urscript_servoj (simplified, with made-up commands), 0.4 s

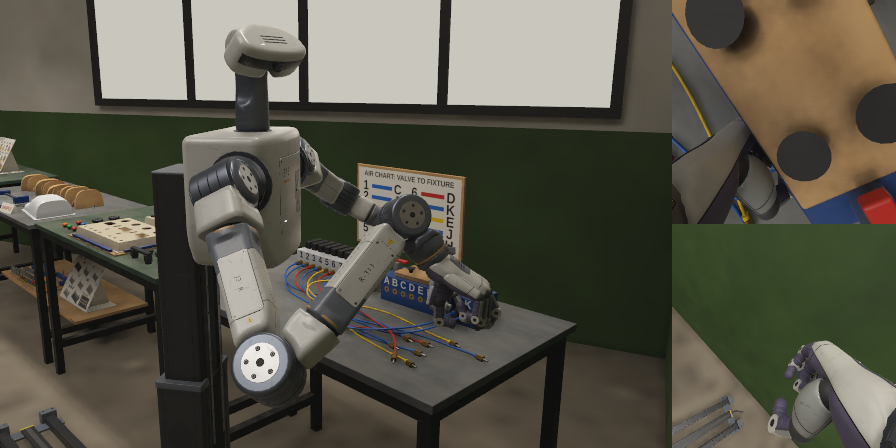R joints 27 38 -14 127 34 -103 32, 499 -256 317, 0 0 -100, 100 0 0, 16, tips 17 25 106, 17 69 108, 6 44 74, -10 41 66, -22 40 60. L joints 19 65 -43 67 85 -49 140, 495 554 33, 70 -36 -62, 54 -31 79, 1, tips 17 -36 104, 18 -58 108, 7 -45 63, -11 -43 56, -22 -42 51. Torso joints 885. Base. Camera 479 -1259 728, -19 96 -22, 98 20 0
right: servoj([0.4751, 0.6574, -0.2381, 2.2222, 0.5913, -1.8042, 0.5619])
right: rq_move(213)
right: set_thumb([0.017, 0.025, 0.106])
right: set_index([0.017, 0.069, 0.108])
right: set_middle([0.006, 0.044, 0.074])
right: set_ring([-0.010, 0.041, 0.066])
right: set_little([-0.022, 0.040, 0.060])
left: servoj([0.3310, 1.1414, -0.7590, 1.1644, 1.4854, -0.8469, 2.4397])
left: rq_move(253)
left: set_thumb([0.017, -0.036, 0.104])
left: set_index([0.018, -0.058, 0.108])
left: set_middle([0.007, -0.045, 0.063])
left: set_ring([-0.011, -0.043, 0.056])
left: set_little([-0.022, -0.042, 0.051])
set_torso([0.885])
set_base([0.000, 0.000, 0.0000])

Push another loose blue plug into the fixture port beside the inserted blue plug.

right: servoj([0.4720, 0.6595, -0.2347, 2.2260, 0.5929, -1.8042, 0.5623])
right: rq_move(212)
right: set_middle([0.006, 0.044, 0.075])
left: servoj([0.3090, 1.1612, -0.7620, 1.2038, 1.4770, -0.8295, 2.4542])
left: rq_move(255)
left: set_thumb([0.022, -0.058, 0.091])
left: set_index([0.024, -0.034, 0.088])
left: set_middle([0.007, -0.044, 0.063])
left: set_little([-0.021, -0.041, 0.051])
set_base([0.000, 0.000, -0.0004])
